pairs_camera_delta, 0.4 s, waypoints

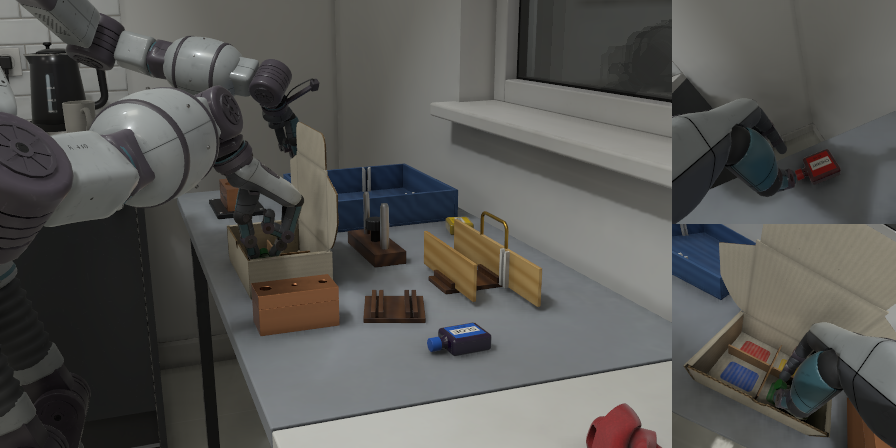R -118 42 1270, -13 92 36, 95 2 31, 6, tips 21 39 153, 24 75 155, 9 56 79. L -100 -166 1938, 28 90 35, 26 27 -92, 16, tips 22 -32 153, 23 -84 155, 9 -54 93. Base. Camera 440, -3 -96 -27

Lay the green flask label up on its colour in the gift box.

R: position x=+0 y=-2 z=+1 grip=+2 thumb thumb_x=+0 thumb_y=-1 thumb_z=+0 index index_x=+0 index_y=+2 index_z=+0 middle middle_x=+0 middle_y=-2 middle_z=+4 | L: position x=+4 y=+6 z=+2 grip=-1 thumb thumb_x=+0 thumb_y=+0 thumb_z=+0 index index_x=+0 index_y=+0 index_z=+0 middle middle_x=+0 middle_y=+0 middle_z=-2 | base forward=+0 left=+0 turn_left=+0.0
